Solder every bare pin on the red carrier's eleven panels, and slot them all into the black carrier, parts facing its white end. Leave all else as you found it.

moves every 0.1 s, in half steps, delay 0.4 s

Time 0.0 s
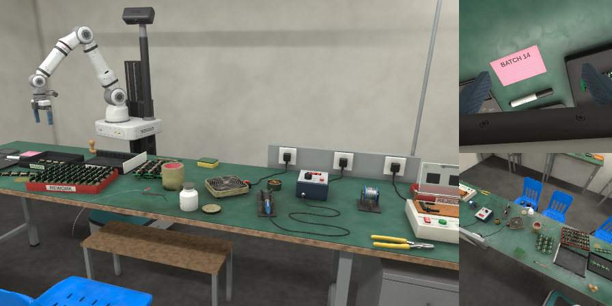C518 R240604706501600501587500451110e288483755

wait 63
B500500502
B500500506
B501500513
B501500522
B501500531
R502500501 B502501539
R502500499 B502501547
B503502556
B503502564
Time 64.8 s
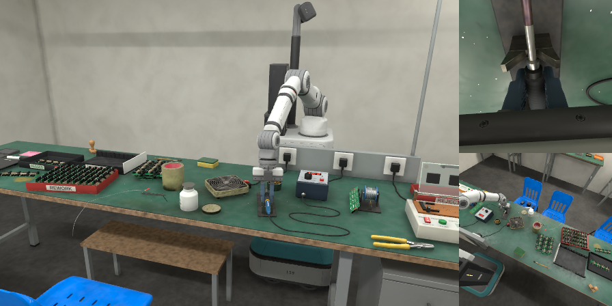C518 R538642533499598479600500495019e575536616

hold
hold
hold
hold
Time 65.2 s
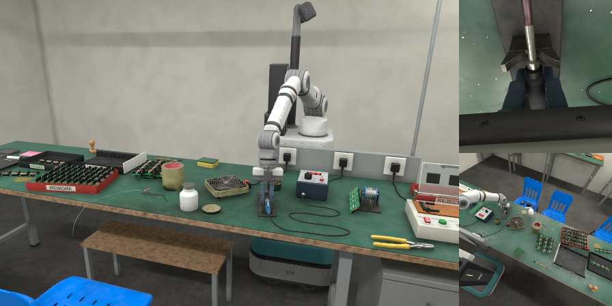C518 R538642533499598479600500495019e575536616

hold
hold
hold
hold
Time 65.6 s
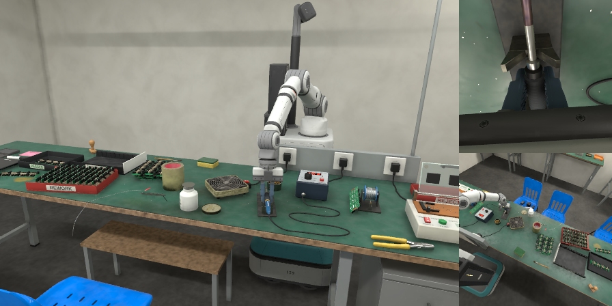C518 R538642533499598479600500495019e575536616

hold
hold
R500472500
R504442501
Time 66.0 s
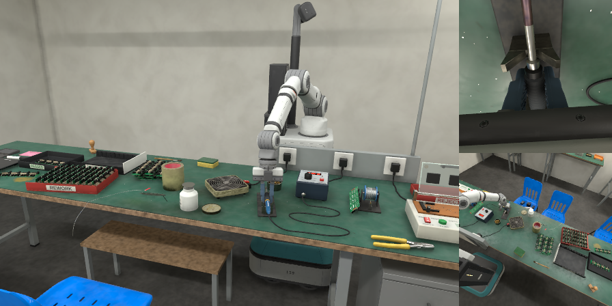C518 R538642533499598479600500495019e575536616

R519428497500502500500
R541432493500506500500
R569446484500508500500
R590456481500510500500
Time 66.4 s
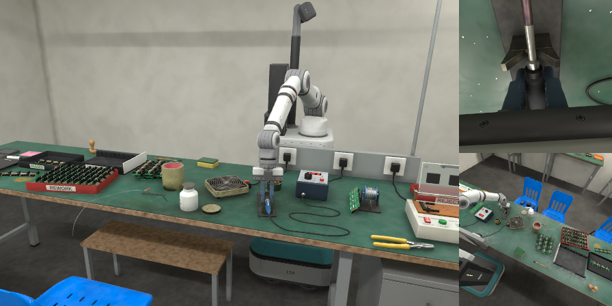C518 R538640533499598479600500495019e575535616

R605470481500512500500
R609478482500512500500
R611488489501512498500
R610498493501512498500
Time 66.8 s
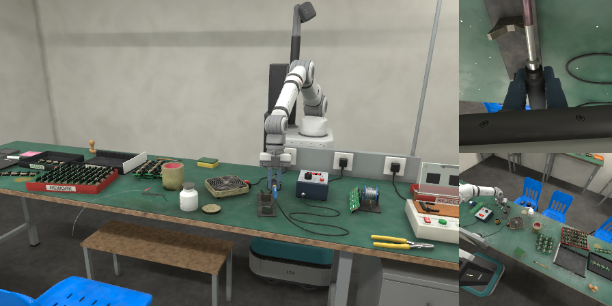C518 R547626531498598479600500491019e582525618

R611502495501510498500
R611504497500510500500
R608510499498512499500
R601522503498510499500
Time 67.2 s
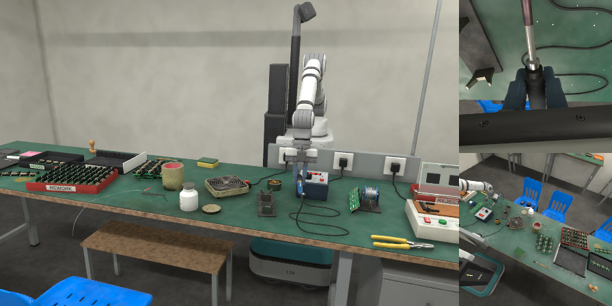C518 R570621528496598480598500482019e594518618

R573556512501506498500
R542584520501504498500
R519586522
R509566519
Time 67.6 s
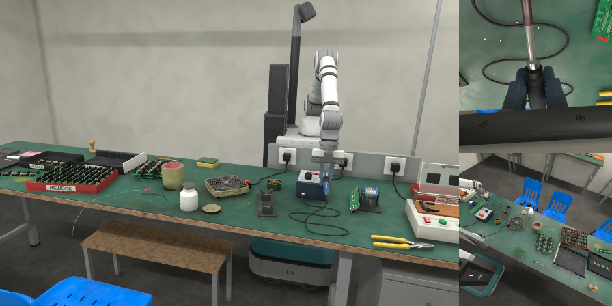C518 R593622528494598480597500474019e607515618

R503534511
R501512502
hold
R500498500
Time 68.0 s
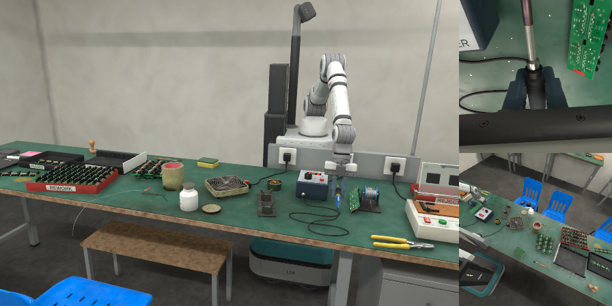C518 R604637532494598480595499470019e612520614

hold
hold
hold
R500498500
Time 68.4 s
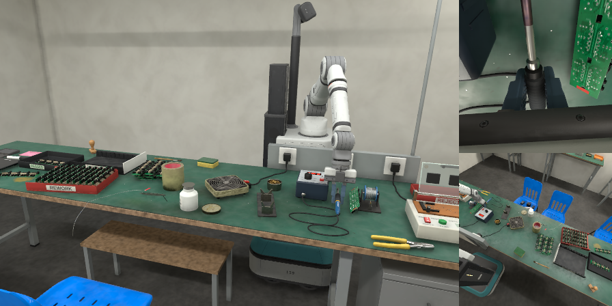C518 R605642533494598480596499470019e612521613

hold
hold
hold
hold
